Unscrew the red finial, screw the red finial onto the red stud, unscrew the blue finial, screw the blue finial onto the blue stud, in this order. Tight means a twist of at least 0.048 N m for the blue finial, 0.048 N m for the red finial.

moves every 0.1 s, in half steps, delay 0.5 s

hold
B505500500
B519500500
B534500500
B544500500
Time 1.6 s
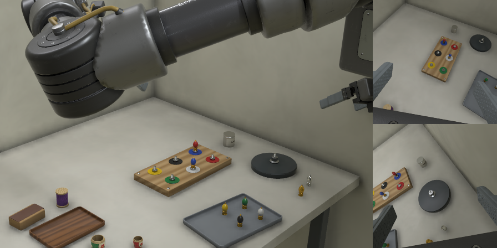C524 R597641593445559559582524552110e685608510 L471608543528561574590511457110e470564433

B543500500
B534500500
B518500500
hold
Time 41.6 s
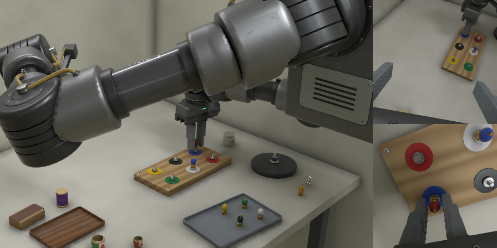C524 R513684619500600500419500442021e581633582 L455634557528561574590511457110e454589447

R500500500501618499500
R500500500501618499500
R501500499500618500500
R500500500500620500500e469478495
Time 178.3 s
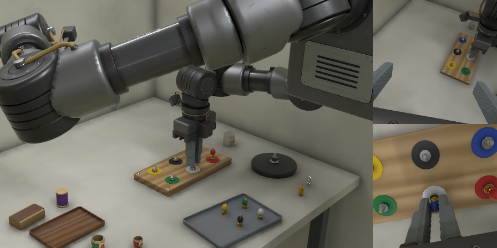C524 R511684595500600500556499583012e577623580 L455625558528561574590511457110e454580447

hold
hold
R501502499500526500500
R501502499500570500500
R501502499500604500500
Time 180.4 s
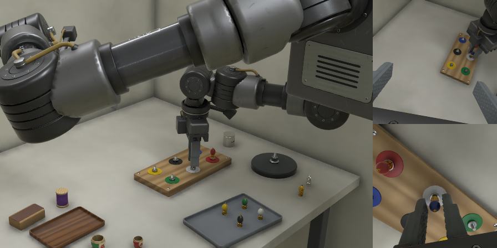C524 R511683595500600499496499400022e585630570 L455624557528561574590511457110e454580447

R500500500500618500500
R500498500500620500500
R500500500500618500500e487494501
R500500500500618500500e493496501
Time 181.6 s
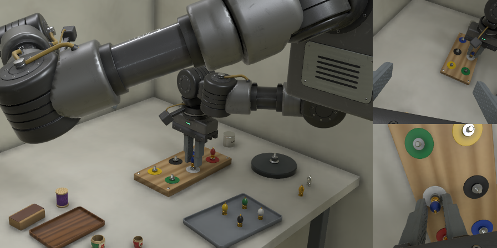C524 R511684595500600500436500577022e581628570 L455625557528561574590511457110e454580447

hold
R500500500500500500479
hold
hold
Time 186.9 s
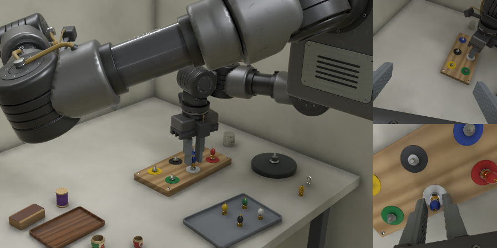C524 R511683595500600500589500546021e579625576 L455625557528561574590511457110e454580447

R500500500500618500500
R500500500501618501500
R500500500500620500500
R500500500500618500500
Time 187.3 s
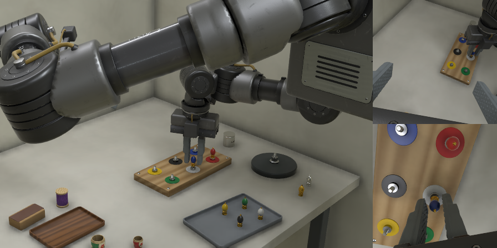C524 R511683595500600499590500456021e583628572 L455625557528561574590511457110e454580447

R500500500500618500500
R500500500500618500500
R500500500500620500500
R500500500500620500500
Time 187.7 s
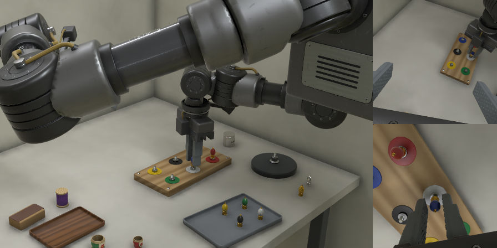C524 R511683595500600500527500404021e585630570 L455625557528561574590511457110e454580447

R500500500500618500500
R500500500500618500500
R500500500501620499500
R500500500501618499500
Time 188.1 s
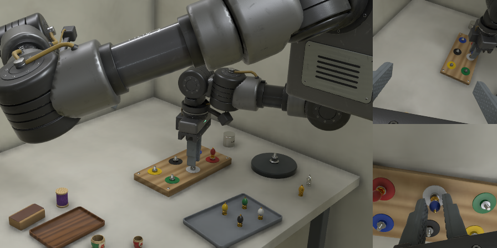C524 R511683595500600499446499416021e585630570 L455625557528561574590511457110e454580447

R500500500500618500500e486492499
R501500499500618500500e494496500
R501500499500620500500e500500500
R501500501500618500500e500500500
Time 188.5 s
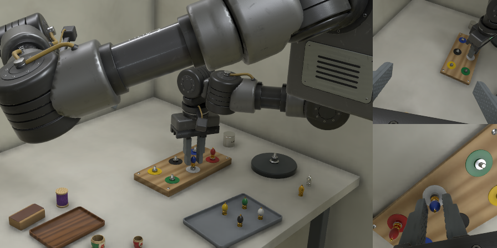C524 R511683595499600500401499483021e583629570 L455625557528561574590511457110e454580447

R501500501500618500500e500500500
R500500500500620500500e500500500
R500500500500614500500e500500500
R500500500500572500500
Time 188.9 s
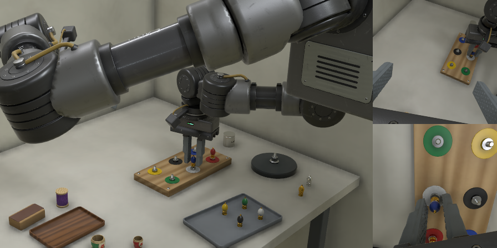C524 R511683595500600500415500553021e581627570 L455625557528561574590511457110e454580447

R500500500500530500500
hold
R500500500500500500479
hold
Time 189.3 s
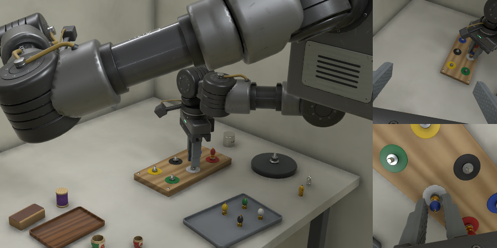C524 R512683595500600500483500599021e581627570 L455624557528561574590511457110e454580447

hold
hold
R500498500500492500500
R500498500500452500500
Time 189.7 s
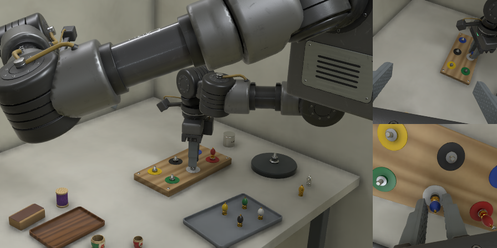C524 R511683595500600500516500599021e580627570 L455625557528561574590511457110e454580447

R500498500500410500500
R500496500500386500500
R500496500500382500500
R500494500500382500500
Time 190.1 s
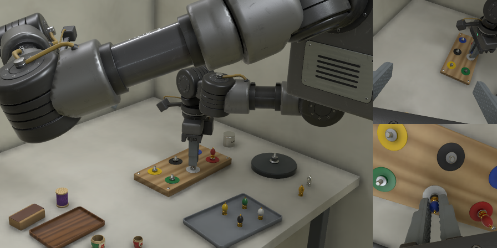C524 R511684595500600500516500599012e580627570 L455625557528561574590511457110e454580447

R500494500500382500500
R500494500500382500500
R500494500500380500500
R500494500500380500500
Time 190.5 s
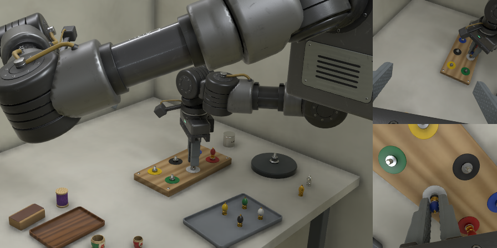C524 R511683595500600500465500594012e583628571 L455624557528561574590511457110e454580447

R500494500500380500500
R500494500500382500500
R500494500500382500500
R500494500500382500500
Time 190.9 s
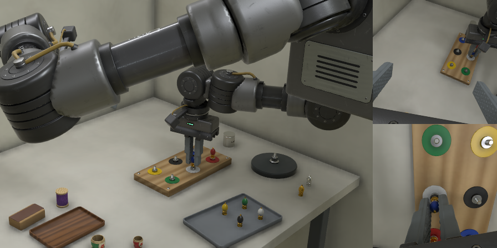C524 R511683595500600500404500527012e585630571 L455625558528561574590511457110e454580447

R500494500500382500500
R500494500500382500500
R500494500500382500500e481488512
R500494500500380500500
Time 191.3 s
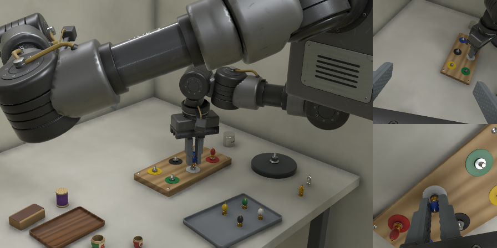C524 R511683595500600500416500446012e585629571 L455625558528561574590511457110e454580447

R500494500501380501500
R500494500501382501500
R500494500501382501500e476478527
R500494500500380500500e476478527
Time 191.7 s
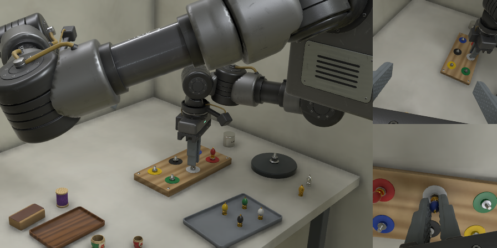C524 R511683595500600499483499401012e582628572 L455625558528561574590511457110e454580447

R500494500500380500500e485486513
R500494500501382499500e494496502
R500494500501382501500e496498501
R500494500500380500500e497498500
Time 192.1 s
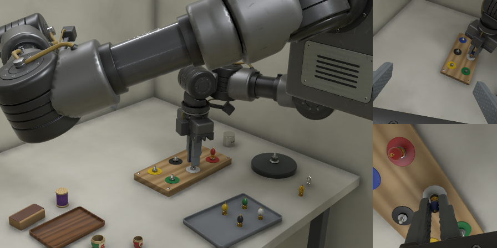C524 R511683595500600499562500422012e579625577 L455625558528561574590511457110e454580447

R500494500500380500500e497500497
R500494500500382500500e499500496
R500494500501390501500e500502494
R500494500501426501500
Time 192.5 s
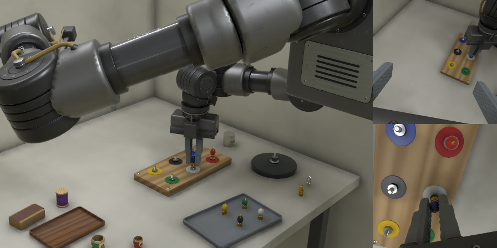C524 R511683595501600500600499494012e577623579 L455625557528561574590511457110e454580447

hold
hold
R500494500500500500500
hold
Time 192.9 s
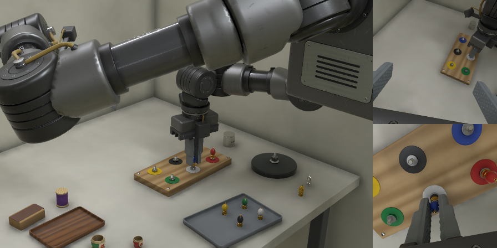C524 R511683595501600500578500562012e577623579 L455625557528561574590511457110e454580447

hold
R500494500500500500510
hold
hold
hold
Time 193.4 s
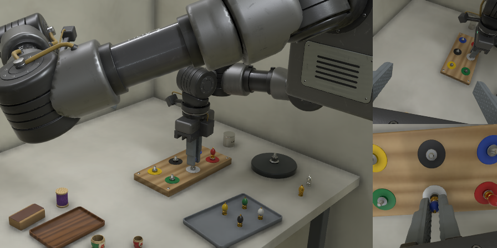C524 R511683595500600500554500584011e577623579 L455625558528561574590511457110e454580447

R503502497500526500500
R501502499500570500500
R501502499500604500500
R503500500500618500500
R503500500500620500500
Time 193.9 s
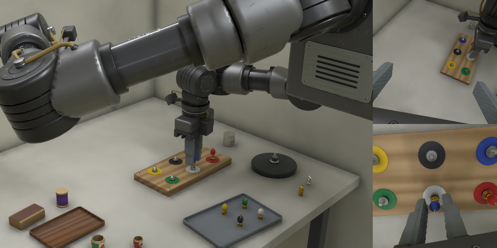C524 R511682595500600500554500584021e576623579 L455624557528561574590511457110e454580447

R500500500500618500500
R500502500500618500500
R500500500500618500500
R500500500500618500500
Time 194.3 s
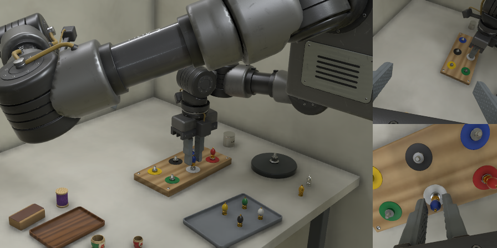C524 R511683595500600500589500546021e579626575 L455625557528561574590511457110e454580447

R500500500500618500500
R501500501501618499500
R500500500501618499500
R500502500500620500500
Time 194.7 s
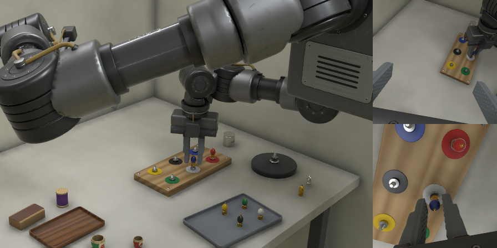C524 R511683595500600499597500475021e582628572 L455625557528561574590511457110e454580447

R500502500501618501500
R501500499500618500500
R500498500500618500500
R500500500500620500500
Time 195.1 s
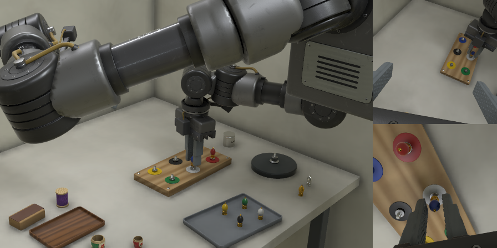C524 R511683595500600499547499412021e584629571 L455624557528561574590511457110e454580447

R500500500500618500500
R500500500500618500500
R500500500500620500500
R500500500500620500500
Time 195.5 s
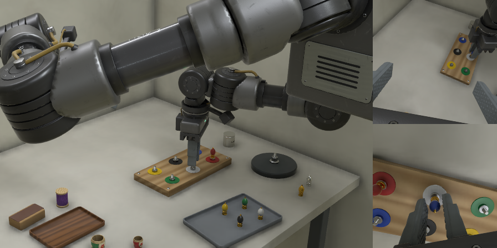C524 R511683595500600500465500406021e585630570 L455625557528561574590511457110e454580447

R500500500500620500500
R500500500500618500500e484490500
R500500500501620499500e493496501
R500500500501618499500e500500503
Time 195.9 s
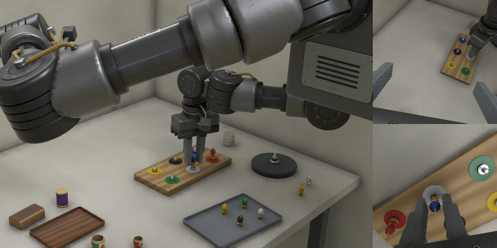C524 R511683595499600500404499473021e583629570 L455625557528561574590511457110e454580447

R501500501500618500500e501500501
R501500501499620501500e500500500
R500500500499622501500e500500500
R501500499500594500500
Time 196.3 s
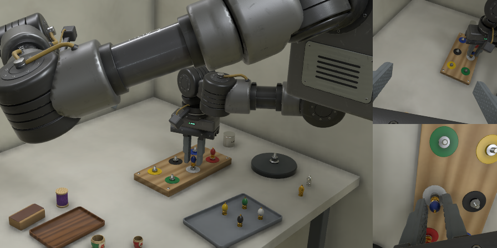C524 R511683595499600500415499553021e580627570 L455625557528561574590511457110e454580447

R500500500500550500500
hold
hold
R501500499500500500479
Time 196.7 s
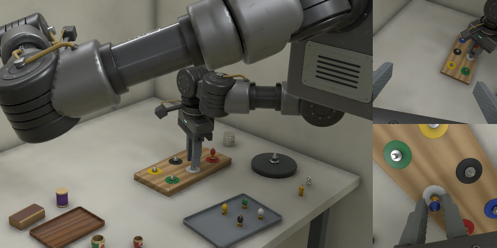C524 R511683595500600500483500599021e580627570 L455625557528561574590511457110e454580447

hold
hold
hold
hold
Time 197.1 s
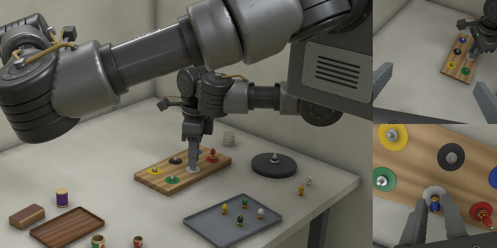C524 R511683595500600500515500599021e580627570 L455625557528561574590511457110e454580447

hold
R500498500500474500500
R500498500500430500500
R500496500500396500500
